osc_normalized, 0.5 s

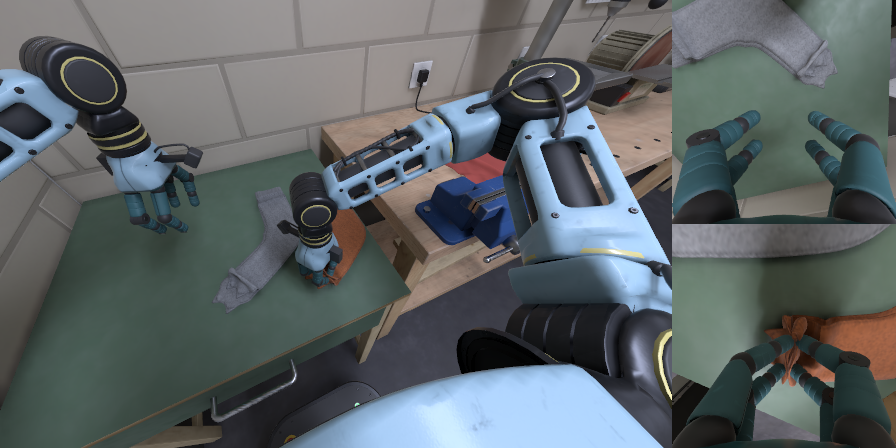R 374 -104 164, -1 0 -100, 57 -82 -1, 1, tips 19 3 130, 19 20 130, -19 12 132, -19 -6 132. L 512 115 321, 0 1 -100, -95 33 0, 49, tips 18 32 131, 19 -32 131, -19 -33 131, -19 33 131. Base. Head -24 49. Camera 125 -32 628, 60 -27 -75, -41 -91 0

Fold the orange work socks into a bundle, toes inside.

[0.245, -0.253, 0.287, 0.149, 0.192, 0.209, 1.00, 0.000, 0.045, -0.047, 0.000, -0.073, -0.067, 0.000, -0.067, -0.080, 0.000, 0.065, -0.086, 0.003, 0.000, 0.002, 0.000, 0.000, 0.000, 0.13, 0.000, 0.000, 0.000, 0.000, 0.000, 0.000, 0.000, 0.000, 0.000, 0.000, 0.000, 0.000, 0.000, 0.000, 0.000, 0.000, 0.000]
